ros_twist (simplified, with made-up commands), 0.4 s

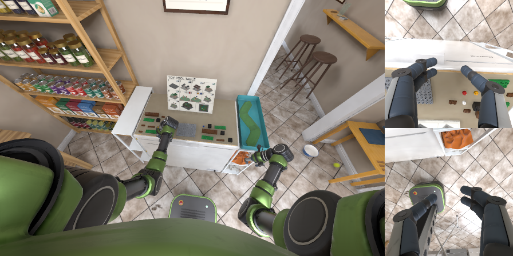R 417 -354 96, 4 0 -100, -1 -100 0, 45, tips 0 -32 146, 12 30 146, -12 30 146. L 528 267 82, 0 0 -100, 4 100 0, 45, tips 0 32 146, 12 -30 146, -12 -30 146. Base. Camera 102 8 947, 54 7 -84, 13 -99 0

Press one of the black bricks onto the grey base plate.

right_twist: {linear: {x: -0.004, y: -0.004, z: -0.004}, angular: {x: 0.00, y: 0.00, z: 0.00}}
right_gripper: {position: 0.045}
right_thumb: {thumb_x: 0.000, thumb_y: 0.000, thumb_z: 0.000}
right_index: {index_x: 0.000, index_y: 0.000, index_z: 0.000}
right_middle: {middle_x: 0.000, middle_y: 0.000, middle_z: 0.000}
left_twist: {linear: {x: 0.000, y: -0.001, z: -0.007}, angular: {x: 0.01, y: -0.01, z: -0.02}}
left_gripper: {position: 0.046}
left_thumb: {thumb_x: 0.000, thumb_y: 0.000, thumb_z: 0.000}
left_index: {index_x: 0.000, index_y: 0.000, index_z: 0.000}
left_middle: {middle_x: 0.000, middle_y: 0.000, middle_z: 0.000}
cmd_vel: {linear: {x: 0.000, y: 0.000}, angular: {z: 0.000}}
